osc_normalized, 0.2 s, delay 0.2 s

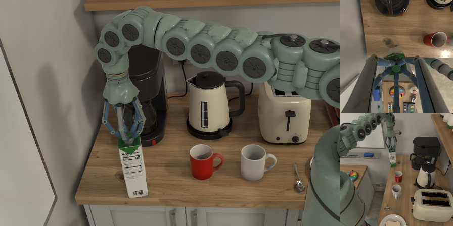R 627 249 244, 0 0 -100, -99 13 0, 21, tips 0 -16 191, 15 -5 191, 10 14 191, -10 14 192, -17 -5 191. Camera -218 705 1011, 65 -47 -60, -63 -77 -8

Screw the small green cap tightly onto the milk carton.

[0.002, 0.001, -0.011, 0.000, 0.000, 0.000, 0.93, 0.000, 0.000, 0.000, 0.000, 0.000, 0.000, 0.000, 0.000, 0.000, 0.000, 0.000, 0.000, 0.000, 0.000, 0.000]
